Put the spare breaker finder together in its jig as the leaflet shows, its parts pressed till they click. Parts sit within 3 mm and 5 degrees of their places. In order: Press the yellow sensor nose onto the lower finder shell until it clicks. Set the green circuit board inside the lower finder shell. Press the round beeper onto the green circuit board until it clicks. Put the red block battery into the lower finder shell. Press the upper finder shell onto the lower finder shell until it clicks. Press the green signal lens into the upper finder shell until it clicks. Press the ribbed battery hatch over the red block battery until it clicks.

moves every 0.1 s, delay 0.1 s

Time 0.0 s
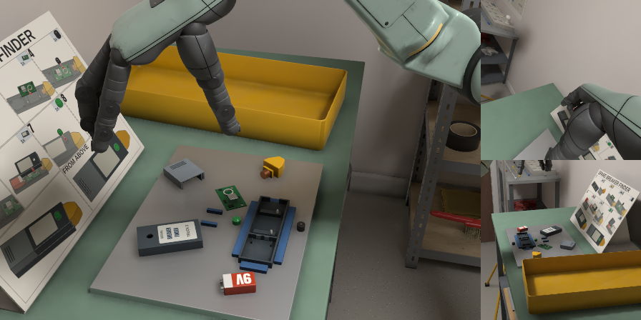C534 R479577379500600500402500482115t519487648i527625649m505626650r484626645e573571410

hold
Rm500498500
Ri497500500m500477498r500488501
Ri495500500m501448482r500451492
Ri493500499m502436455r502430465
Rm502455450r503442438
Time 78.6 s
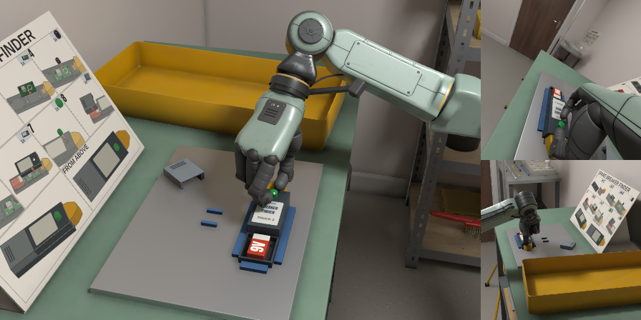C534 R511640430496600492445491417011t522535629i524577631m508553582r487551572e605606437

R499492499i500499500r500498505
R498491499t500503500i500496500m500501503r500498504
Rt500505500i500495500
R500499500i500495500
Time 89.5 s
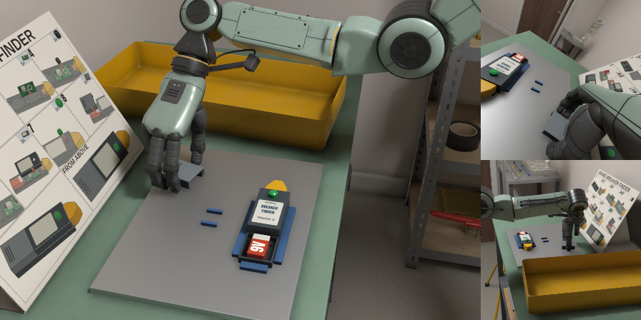C534 R474642451501600500452500412064t519515648i531597650m508598650r487548576e565582452

Rr500500502
hold
R500498500
R500490500
R500483500500501500500
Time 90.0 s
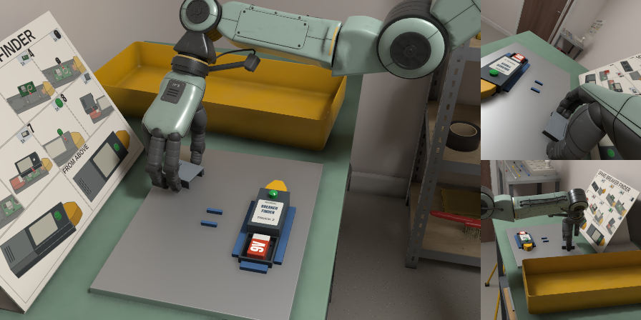C534 R474641451501600500452500412061t519516648i531596650m508596650r487548579e565582452

R500483500500507500500
R501487500500515500500
R501493499500524500500
R500498499500531500500
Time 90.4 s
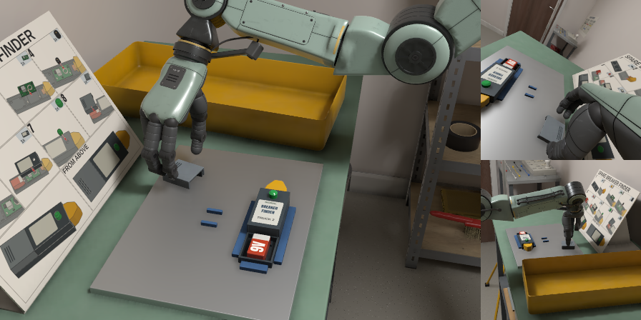C534 R474635451500600500442500418061t519516648i531596650m508596650r487548579e568585451

R500500500500535500500
R500500500500536500500
R500501499500536500500
R500501499501535501500
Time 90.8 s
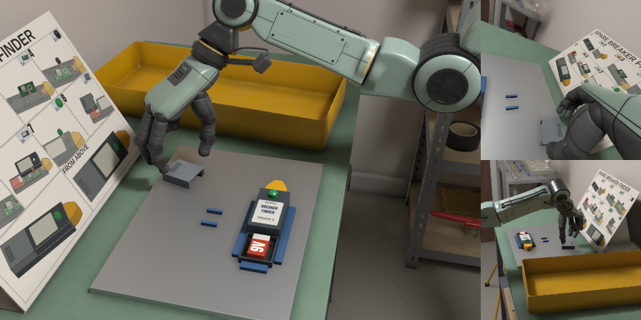C534 R474634451501600499410500457061t519516648i531596650m508596650r487548579e579594445

R500500499501533501500
R500500500501532500500
R500501500501532500500
R500501500501532500500
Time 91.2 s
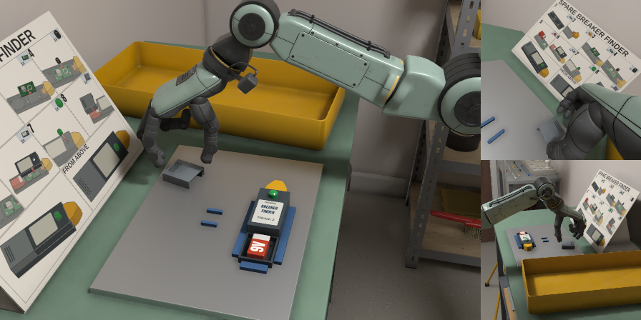C534 R474634451500600499400500507061t519516648i531596650m508596650r487548579e586599438

R500500499501532500500
R500500499500533499500
R500501500500534499500
R500501500501535499500
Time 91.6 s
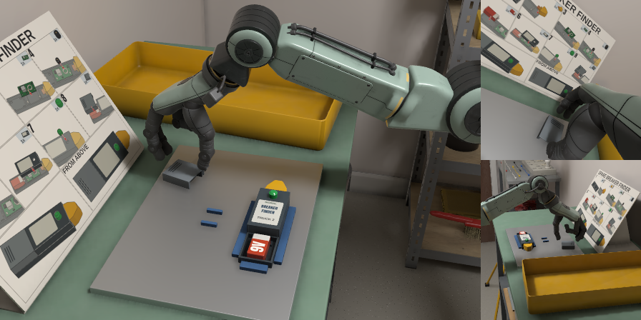C534 R474634451499600499416500554061t519516648i531596650m508596650r487548579e585599432

R499500499501537499500
R499500499501538499500
R500500499501539499500
R500500500500540499500
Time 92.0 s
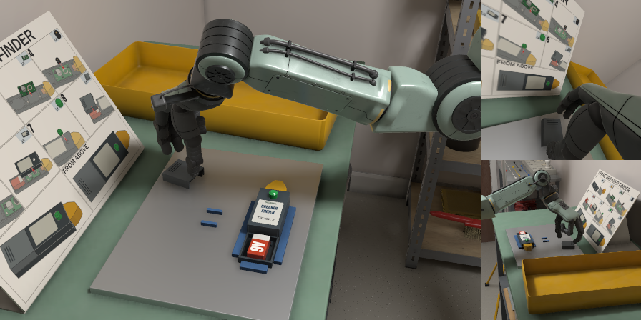C534 R474634451499600499457500590061t519516648i531596650m508596650r487548579e576594428

R500500500500539499500
R500500500500537499500
R500500499500534499500
R500500500500530499500
